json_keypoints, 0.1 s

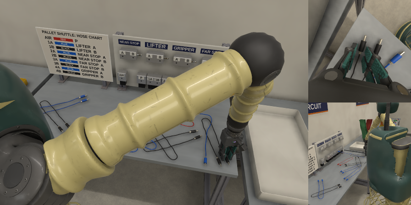R 741 -469 799, -3 -3 -100, -70 71 0, 24. Base. Camera 3 -553 1665, 63 43 -65, 59 -81 3
{"arm": {"points": [744.5, -465.6, 919.3, 756.2, -485.0, 799.4, 725.3, -453.6, 799.4]}, "base": [0.0, 0.0, 0.000]}

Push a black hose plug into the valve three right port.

{"arm": {"points": [744.8, -466.2, 918.8, 748.0, -477.0, 798.9, 733.9, -462.7, 798.9]}}
